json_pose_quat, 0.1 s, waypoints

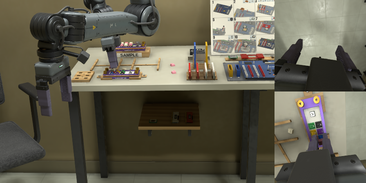R 317 -63 60, -13 -4 -99, -26 97 0, 16. L 166 627 169, 0 0 -100, 0 -100 0, 94. Base. Camera -470 1595 616, 36 -87 -35, -93 -37 -5
{"right": {"position": [0.317, -0.063, 0.060], "rotation": [0.068, 0.129, -0.989, 0.009], "gripper": 0.016}, "left": {"position": [0.166, 0.627, 0.169], "rotation": [0.000, -1.000, 0.000, 0.000], "gripper": 0.094}, "base": [0.000, 0.000, 0.000]}

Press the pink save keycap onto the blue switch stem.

{"right": {"position": [0.316, -0.063, 0.055], "rotation": [0.069, 0.126, -0.990, 0.008], "gripper": 0.012}, "left": {"position": [0.166, 0.627, 0.170]}, "base": [0.000, 0.000, 0.001]}
